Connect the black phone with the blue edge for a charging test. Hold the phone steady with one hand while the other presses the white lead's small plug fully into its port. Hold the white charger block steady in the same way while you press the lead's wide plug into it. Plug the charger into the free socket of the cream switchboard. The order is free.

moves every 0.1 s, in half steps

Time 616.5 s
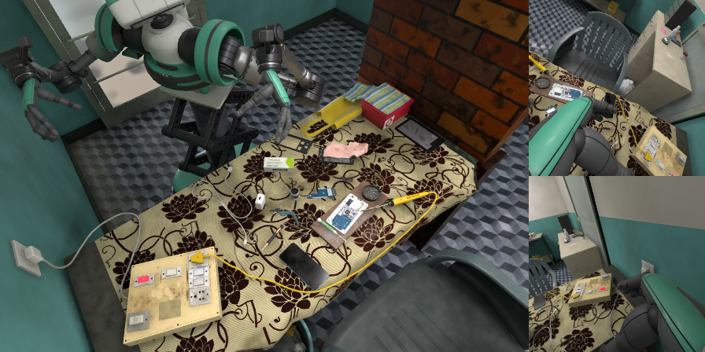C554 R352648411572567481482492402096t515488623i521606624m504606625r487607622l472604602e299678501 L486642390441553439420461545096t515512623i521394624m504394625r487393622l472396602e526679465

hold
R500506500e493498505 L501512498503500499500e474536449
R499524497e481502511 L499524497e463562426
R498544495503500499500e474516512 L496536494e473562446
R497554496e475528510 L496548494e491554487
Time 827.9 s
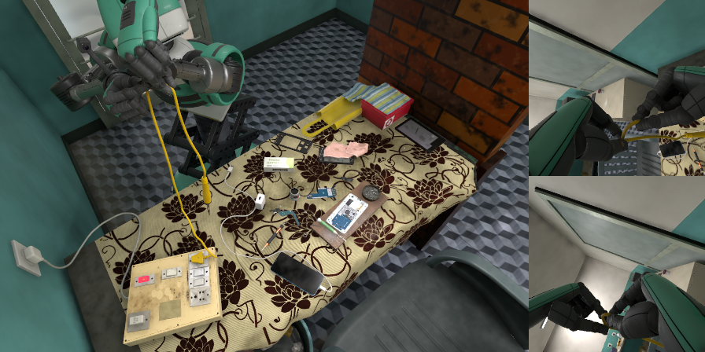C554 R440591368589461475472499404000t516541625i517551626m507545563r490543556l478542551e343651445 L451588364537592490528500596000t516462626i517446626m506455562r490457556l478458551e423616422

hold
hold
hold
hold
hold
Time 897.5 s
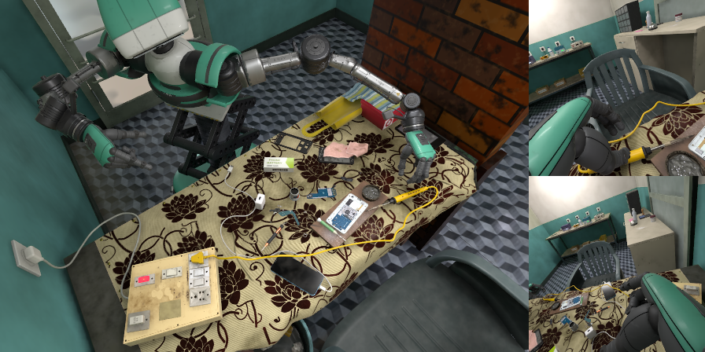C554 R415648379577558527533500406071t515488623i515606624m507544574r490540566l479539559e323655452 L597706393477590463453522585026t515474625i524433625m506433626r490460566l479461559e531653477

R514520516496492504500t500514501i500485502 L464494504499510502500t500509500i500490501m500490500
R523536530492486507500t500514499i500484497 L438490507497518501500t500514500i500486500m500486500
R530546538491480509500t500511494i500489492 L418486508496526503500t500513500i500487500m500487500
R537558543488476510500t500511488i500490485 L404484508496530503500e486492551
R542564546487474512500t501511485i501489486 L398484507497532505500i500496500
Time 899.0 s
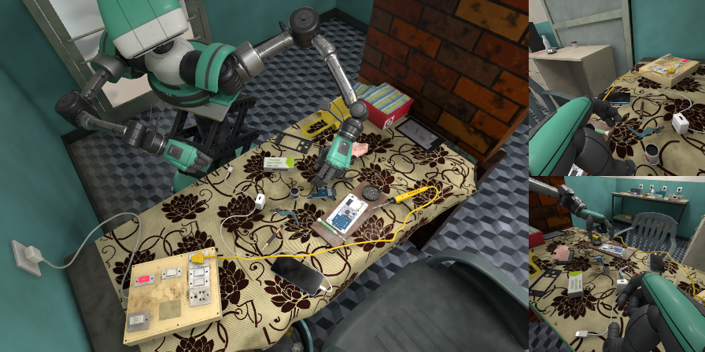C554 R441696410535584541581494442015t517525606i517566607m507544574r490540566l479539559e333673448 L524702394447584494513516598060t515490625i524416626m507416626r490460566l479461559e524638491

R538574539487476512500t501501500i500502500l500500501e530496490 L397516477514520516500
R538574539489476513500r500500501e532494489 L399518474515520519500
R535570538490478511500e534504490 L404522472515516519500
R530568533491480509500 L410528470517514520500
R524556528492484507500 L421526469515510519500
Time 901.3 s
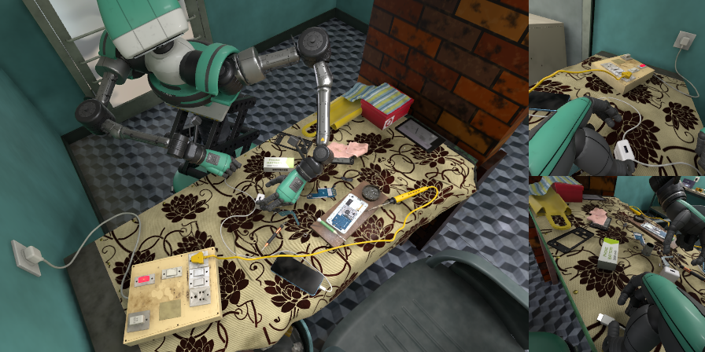C554 R453726423511593535595500468014t518526606i517568607m507544575r490541566l478539560e347679445 L486714385429567523531500595060t515490625i524416626m507416626r490460566l479461559e529642469

R498540499497502501500e502538510 L481550511502498501500
R500534500 L483546507
R500526500 L488536505501500498500e504518491
R500518500 L494528504
R500514500 L496522503
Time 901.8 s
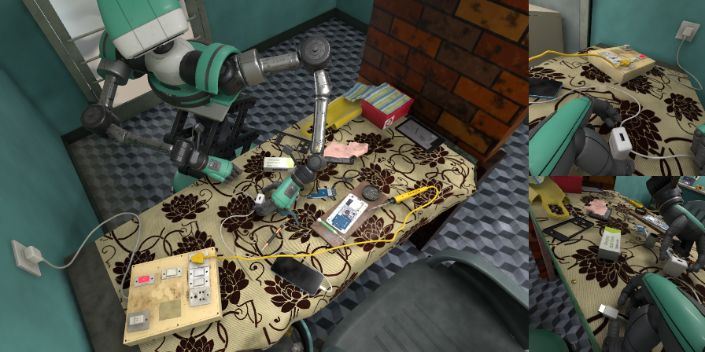C554 R453733423511593534595501467014t518526606i517568607m507544575r490541566l478539560e347685447 L483724387429566523530499595060t515490625i524416626m507416626r490460566l479461559e530647466

R500508500
hold
Rt499500501 L500500500
Ri499500501
Rt500502501i500498501 Lt500497500i500502500m500503500
Rt500505500i501496500 Lt500495500i500504500m500505500
Ri501495500 Lm500505500
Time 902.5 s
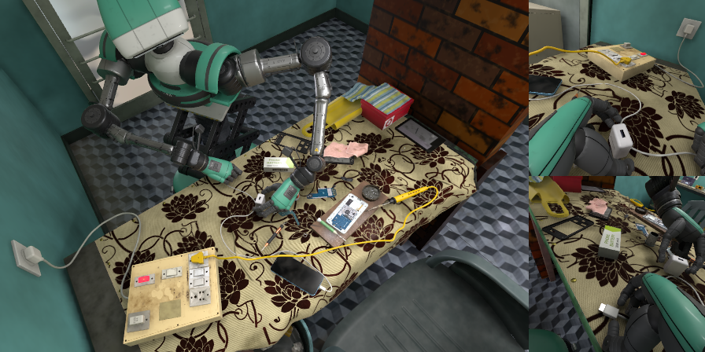C554 R453735423511593534595500467012t518528606i518566608m507544575r490541566l478539560e347685447 L482726387429566523530499595055t515488625i524417626m507419626r490460566l479461559e530647466

Ri500495500 Lt500496500i500504500m500506500
Ri500496500 Lt500496500i500505500m500506500
Rt499502500i500496500 Li500506500m500506500
Rt499502500i500496500 Lt500496500i500506500m500506500
Rt499503500i500496500 Lt500496500i500507500m500506500
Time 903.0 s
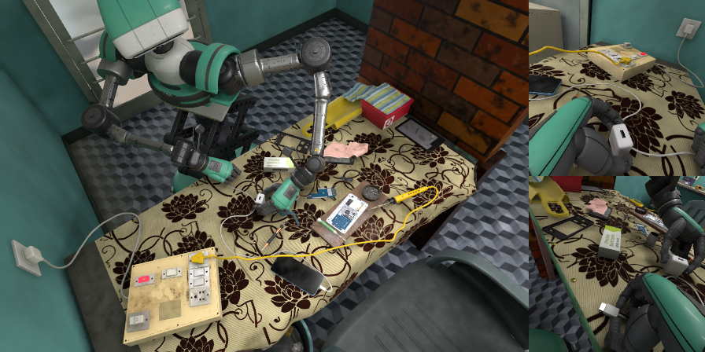C554 R453735423511593534595500467005t518532606i518560607m507544575r490541566l478539560e347685447 L482726387429566523530499595043t515483625i524424626m506427626r490460566l479461559e530647466

Rt500500499i500499500m500500499 Lt500495500i500507500m500506500
Rt500502499i500498499m500500497r500500498l500500498 Lt500500499i500507500m500501500
Rt501503498i501497498r500500497l501500497 Lt500498499i499502499m500502499
Rt501505498i501496498m500500497r500500497 Lt500492499i499503499m500504499l500500499
Rt500504499m500500497r500500497l501501497 Lt501487498i499504498m500505498r500500497l500500497
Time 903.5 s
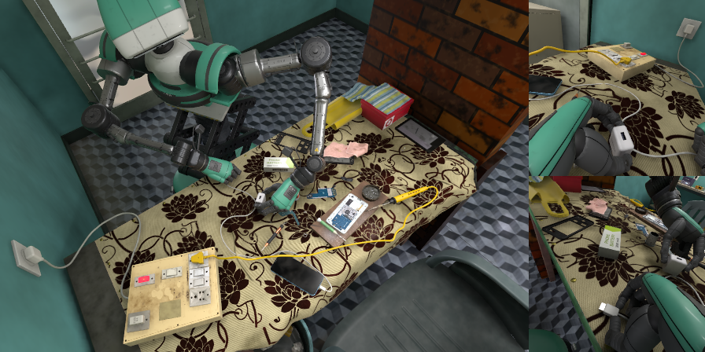C554 R453735423511593534595500467003t518533606i519559607m507544572r490541564l479539557e347685447 L482726387429566523530499595036t515482624i524431626m507431626r490460566l479461559e530647466

Rm500500497r500500497 Li500504499l501500497
Rm500500497r500500497l501500498 Lr500500497
Rm500500497r500500497l500500498 Lt501490498i499505499r500500497l501499498
Li499505499m499506498l500500498
Rm500500497r500501497l500500498
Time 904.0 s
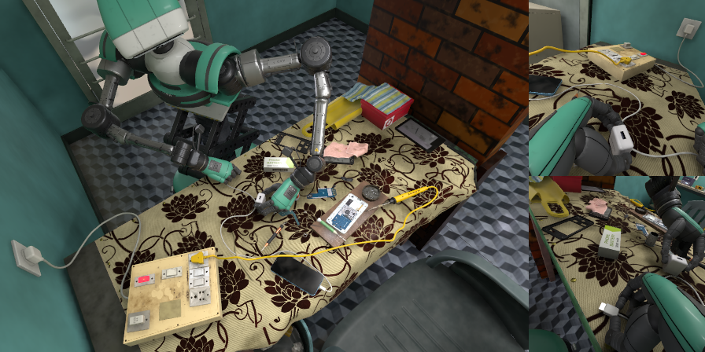C554 R453735423512593534594500467003t518533606i519559607m507544567r490541559l479540554e347685447 L482726387429566523530499595035t515481624i524431625m507431625r490460561l479460555e530647466

Lr500500497l500500498
Rm500500497r500501498l500501498
hold
L498498499t500490499m500505499r500499498l500499498
Rm500501499r499501499l500501499
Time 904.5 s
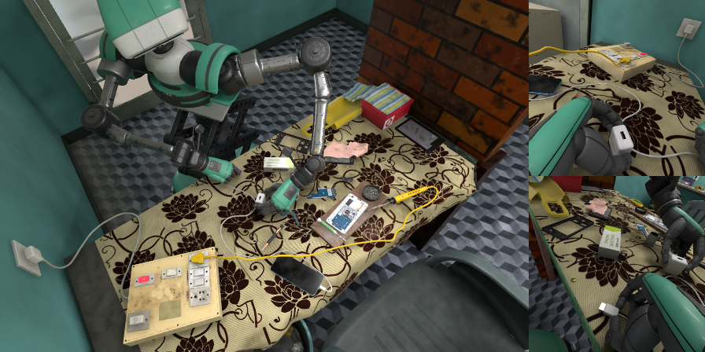C554 R453735423511593534594500467003t518533606i519559607m507544563r490542557l478541551e347685447 L482726387429566523530499595035t515481624i524431625m506431626r491459558l479460552e530647466

hold
Lr499499499l500499499
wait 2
R499490502t500507497i501492497m500500501l500500501 L501492503t501484497i499508498m500508497r500499500
R500478500t501511495i502488494 L503482508t502476494i499511497m500512495l500500501
R500466500496498498500t501509495i502489494 L502474514500504500500t502475494
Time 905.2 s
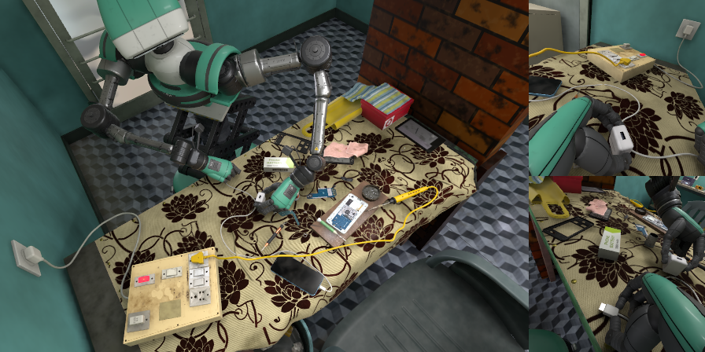C554 R453734423511593534595500467004t518533606i518559608m507545563r490542556l478542551e347685447 L482725387429566524530499595035t515480624i524431625m506431625r490458556l478459551e530646467

R502462501492496498500t500506497i501493496m500500499l501500499 L499472520500508500500i499512497m499512496l500499500
R504464502483492498500t500504498i501494497r500501499 L495478524500514500500r500499499
R505468503472486497500 L491486527500520500500
R505472503466484496500 L487492529500524500500
R507474504465484494500 L485492530499524502500
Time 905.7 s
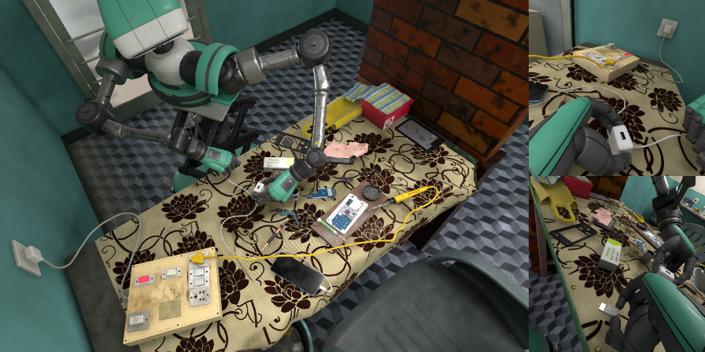C554 R454724422511598517597493476004t518533606i518559608m507545562r490543556l478542551e345680446 L481720394433567533543499590034t515480624i524431625m506432625r490457556l478458551e530643468

R504474504465484494500 L485494530499524502500
R504476504465484494500 L483494529500524500500e502504496
R504478504464484495500 L481496529500524500500
R507480504464484495500 L479498528500524500500
R505482503465484494500 L478500525500524500500
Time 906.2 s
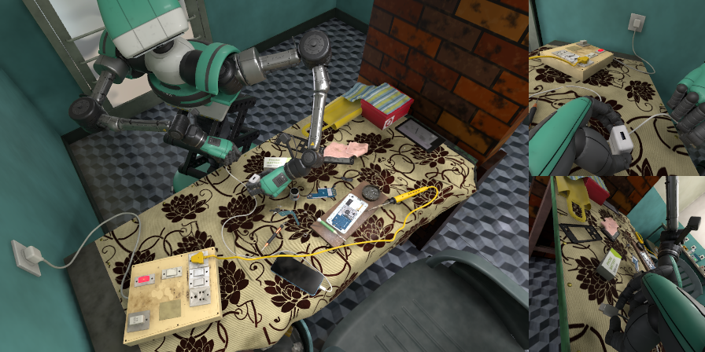C554 R455719422515598490599484493004t518533606i518559608m507545562r490543556l478542550e342676446 L477718402440566545559500580034t515480624i524432625m506432625r490457556l478458551e530643467

R504482502465482494500e487484498 L477500524500524500500
R503484504464482495500 L475502523500524500500
R504486504464484495500e491508504 L473504522500524500500
R505488503465484494500e491528509 L472504520500524500500
R505490503465484494500e491524509 L473506518500522500500
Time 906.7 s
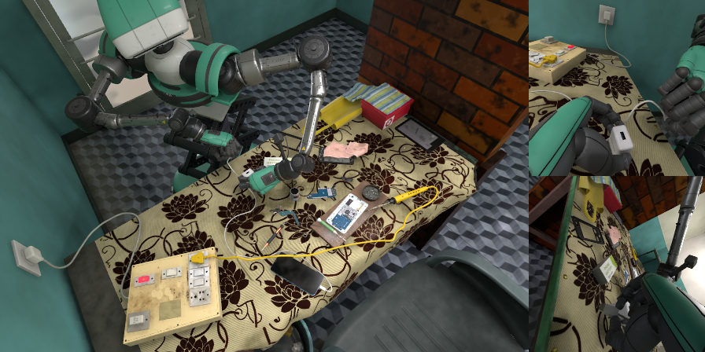C554 R457714422523590463597481513004t518533606i518559608m507545562r490543556l478542550e339676447 L471719408451567556575500566034t515480624i524432625m506432625r490457556l478458551e530644462

R505492503464484495500e491512504 L474506516500520500500
R505492503464484495500e489520508 L478504513498518499500
R504494502464484495500e489534513 L481510511498514499500
R504494502465484494500 L485516508500510500500
R504496502465484494500 L489520504
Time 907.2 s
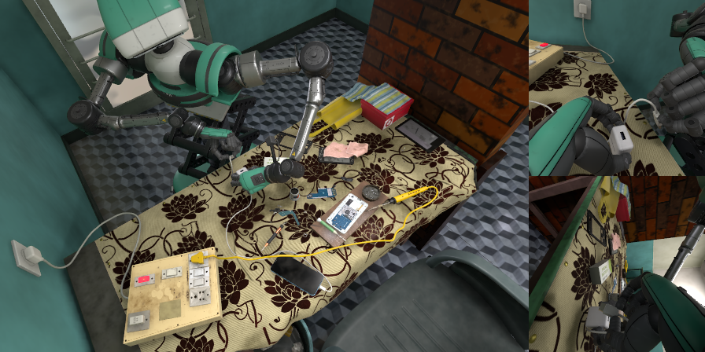C554 R459711422535571439592485535004t518533606i518559608m507545562r490543556l478542550e337682449 L466722412461567563585500552034t515480624i524432625m506432625r490457556l478458551e530646457

R504498502464484495500 L494518499
R504498500464482495500 L496514498
R504502500464482495500 L497510501
R504502497467484495500 L497506501
R507506495469486495500
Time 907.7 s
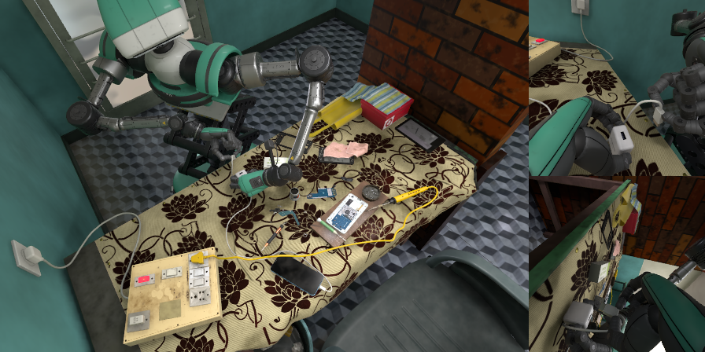C554 R460711421548547426585495552004t518533606i518559608m507545562r490543556l478542550e334684451 L465725412461567564586500552034t515480624i524432625m506432625r490457556l478458551e530648455

R514512480475488496500
R521520468481492497500
R521518468
R516514477496498500500e518504496
R507506486500498500500e509502496
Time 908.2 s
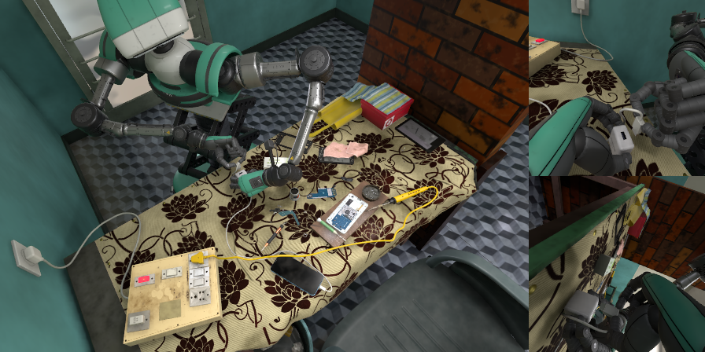C554 R465714415553536423582502558004t518533606i518559608m507545562r490543556l478542550e337685450 L465725412461567564586500552034t515480625i524432625m506432625r490457556l478458551e530648455

Re503502499
hold
L501500498
hold
Rt500505498i501493496 L500500500t502470491i498514496m500514495
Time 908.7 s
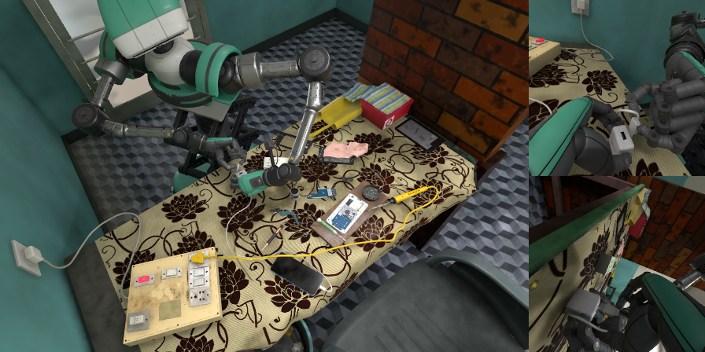C554 R465714414554536424581501558004t518533606i518559608m507545562r490543556l478542550e338686450 L465725412461567564586500552034t515480625i524432625m506432625r490457556l478458551e530648455

R500496500t500509496i502490494m500500501l500500501 L499498502t504459484i497520493m499520491l501501500
R502494501 L501494503t504457483i497521493
R502494501t500510495i502488493e501506503 L502494505504500502500m499521491
Rt501510495e500512504 L504496511505500503500t505457483i498522493
L505502512505500503500t505456482i497523493m499522491
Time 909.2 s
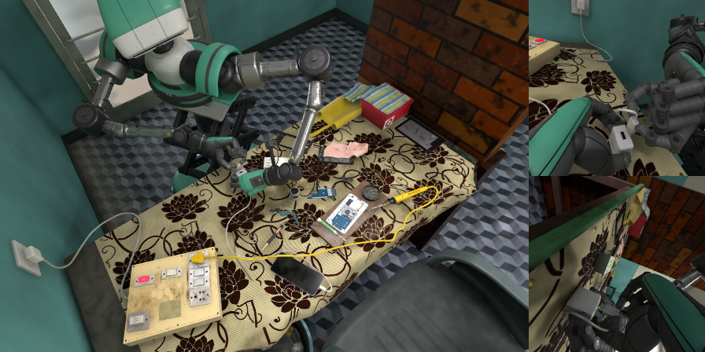C554 R465713414554536424581501558004t518533606i518559608m507545563r490543556l478542551e338687450 L465725413461566565586500552033t515479624i524432625m507432625r490457556l478459551e530647456

R501500503500502500500 L504504509504500500500
R503502504498504499500 L502506505i497524492m498523490
R504504504498504499500e506538514 L501506503
R505504507500506500500e510542516
R505504507500506500500e510540516 Lt505454481m499524490
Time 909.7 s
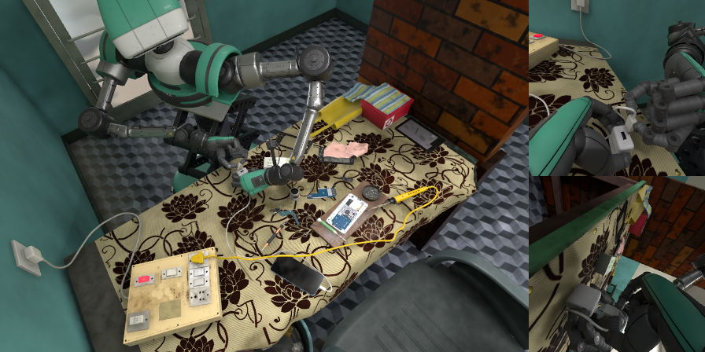C554 R466714415551535422583501555004t518533606i518559608m507545563r490543556l478542551e339693452 L466726415461564566586499552033t515480625i525432626m506432625r490457556l478459551e530647455

R504502504e508532515
Re505522512
R502500501
Li496525491m501524489
hold
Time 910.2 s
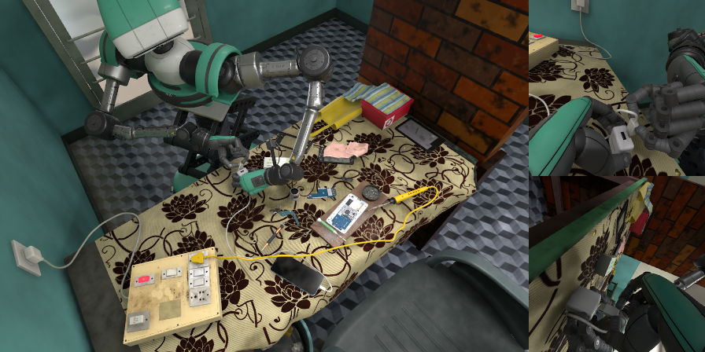C554 R467714416550535421584501554004t518533606i518559608m507545563r490543556l478542551e340698455 L466726415461564566586499552033t515480625i525433626m506433626r490457556l478459551e530647455

hold
R501498498499502502500
R503498495
R504500493501504503500
R502502492
